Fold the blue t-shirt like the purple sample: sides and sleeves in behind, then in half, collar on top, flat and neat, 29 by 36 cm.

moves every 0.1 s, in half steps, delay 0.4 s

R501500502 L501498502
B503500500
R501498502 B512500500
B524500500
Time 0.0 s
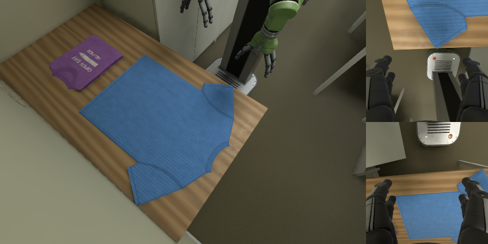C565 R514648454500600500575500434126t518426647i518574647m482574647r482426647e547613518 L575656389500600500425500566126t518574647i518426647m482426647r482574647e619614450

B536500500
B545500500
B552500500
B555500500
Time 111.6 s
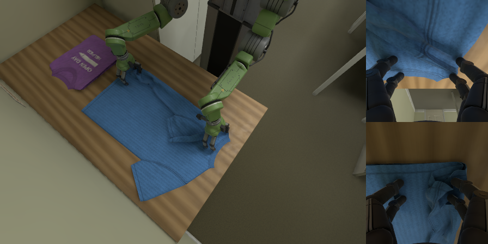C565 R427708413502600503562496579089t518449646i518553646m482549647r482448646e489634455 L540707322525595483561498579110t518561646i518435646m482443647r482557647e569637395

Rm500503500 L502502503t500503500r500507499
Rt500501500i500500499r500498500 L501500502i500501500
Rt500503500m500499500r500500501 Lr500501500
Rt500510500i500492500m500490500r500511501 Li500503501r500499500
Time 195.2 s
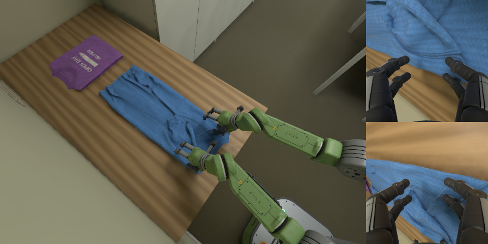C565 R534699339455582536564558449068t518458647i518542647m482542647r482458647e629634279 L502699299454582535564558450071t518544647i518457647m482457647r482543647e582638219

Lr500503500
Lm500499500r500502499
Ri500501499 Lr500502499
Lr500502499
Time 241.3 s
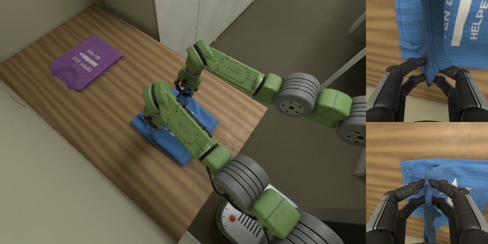C565 R500674367482597514576523440000t519492643i518508643m482508644r482492644e579611319 L470675328482597514577523440000t518508644i518494644m482493644r482509645e533613261

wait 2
R505498497
L505498497 B501500500
R507498495 L505498494
R508498494 L505498494 B503500500
R510500493 L507498493 B504500500
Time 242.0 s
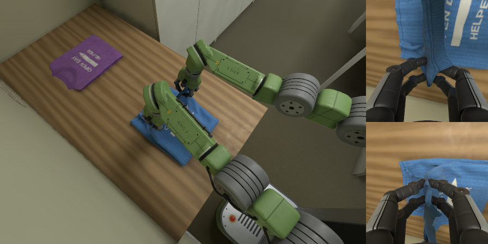C565 R501674367482597514576523440000t519492643i518508643m482508644r482492644e580612319 L470675328482597514577523440000t518508644i518494644m482493644r482509645e533613261

R508498494 L510498493 B505500500
R510500493 L510500493 B505500500
R512496489 L510496490 B506500500
R515498487 L514498488 B506500500
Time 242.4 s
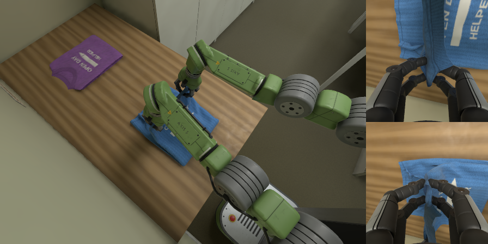C565 R501674367482597514576523440000t519492643i518508643m482508644r482492644e580613319 L470674328482597514577523440000t518508644i518494644m482493644r482509645e533615261

R515498487 L515498487 B507500500
R515498487 L515498487 B508500500
R515498487 L517498486 B510500500
R516500488 L517500486 B510500500
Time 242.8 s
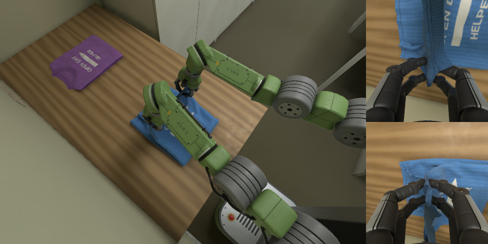C565 R501674367482597514576523440000t519492643i518508643m482508644r482492644e580616319 L470674328482597514577523440000t518508644i518494644m482493644r482509645e533617261

R518500485 L517500486 B511500500
R520498483 L518498485 B511500500
R522496482 L522496482 B512500500
R522498482 L523498481 B513500500
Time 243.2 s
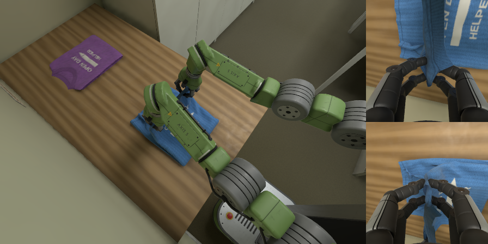C565 R501674367482597515576523440000t519492643i518508643m482508644r482492644e580619320 L470674328482597515577523440000t518508644i518494644m482493644r482509645e532620261

R522500479 L523498481 B514500500
R523500481 L521500481 B514500500
R523500481 L522500479 B514500500
R525498480 L524498478 B515500500
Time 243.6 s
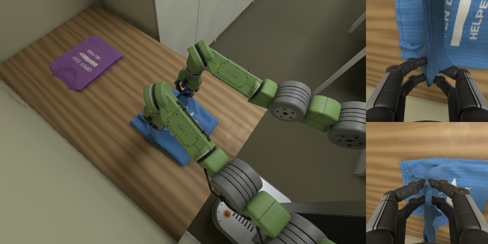C565 R501674367482597514576523440000t519492643i518508643m482508644r482492644e580623320 L470674328482597515577523440000t518508644i518494644m482493644r482509645e532623261

R525498477 L525498477 B515500500
R525498477 L525500477 B516500500
R525500477 L525500477 B516500500
R527500476 L527498479 B517500500
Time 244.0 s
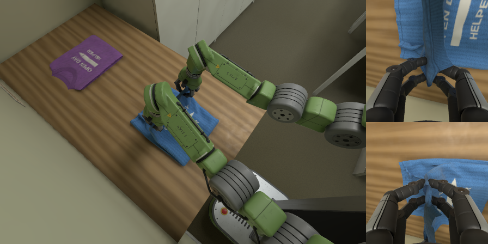C565 R501674367482597514576523440000t519492643i518508643m482508644r482492644e580626321 L470675328482597514577523440000t518508644i518494644m482493644r482509645e531626261

R528500478 L528500478 B517500500
R528498478 L527498476 B518500500
R527500476 L529498475 B518500500
R529498475 L529498475 B518500500
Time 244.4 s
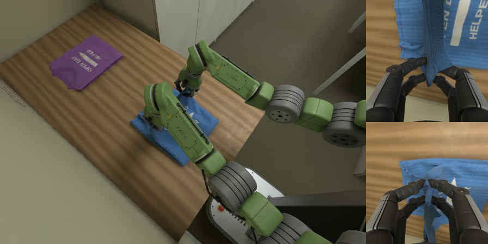C565 R501674366482597514576523440000t519492643i518508643m482508644r482492644e580630322 L470674328482597515577523440000t518508644i518494644m482493644r482509645e530629261

R529498475 L529500475 B517500499
R529498475 L529500475 B518500499
R529500475 L530498476 B518500500
R530500476 L529498475 B518500501
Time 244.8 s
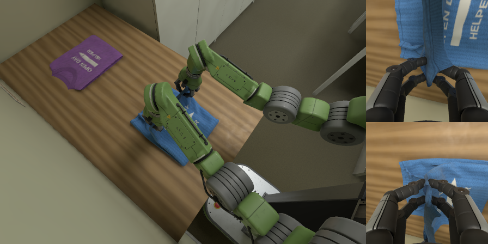C565 R501674367482597514576523440000t519492643i518508643m482508644r482492644e579632323 L470674328482597515577523440000t518508644i518494644m482493644r482509645e530630260

R527500476 L527500476 B518500500
R529498475 L527500476 B518500500
R529498475 L529500475 B518500500
R528500478 L529498475 B518500500
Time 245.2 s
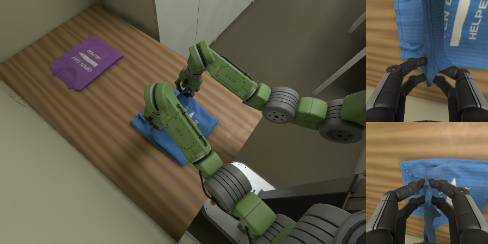C565 R501674367482597515576523440000t519492643i518508643m482508644r482492644e579635325 L471674328482597515576523440000t518508644i518494644m482493644r482509645e529633260

R527500476 L527498476 B518500500
R527500476 L528500478 B517500500
R527498476 L528500478 B517500500
R527498476 L527498476 B517500500
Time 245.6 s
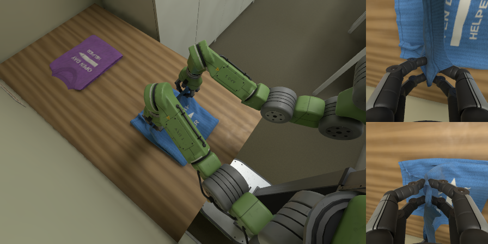C565 R501674367482597515576523440000t519492643i518508643m482508644r482492644e579637326 L470675328482597514577523440000t518508644i518494644m482493644r482509645e528634260

R525500477 L525498477 B516500500
R525500480 L524500478 B515500500
R525498480 L524500478 B515500500
R525498480 L524498478 B515500500
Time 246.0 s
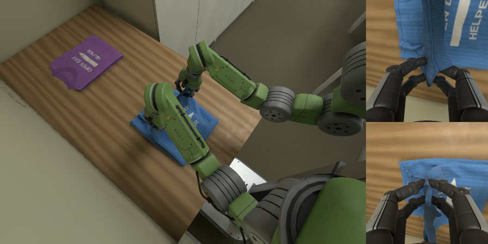C565 R501674367482597515576523440000t519492643i518508643m482508644r482492644e579638328 L471674328482597515576523440000t518508644i518494644m482493644r482509645e526635259

R522500479 L523498481 B515500500
R522500479 L522500482 B514500500
R522500482 L522498482 B514500500
R520498483 L522498482 B513500500
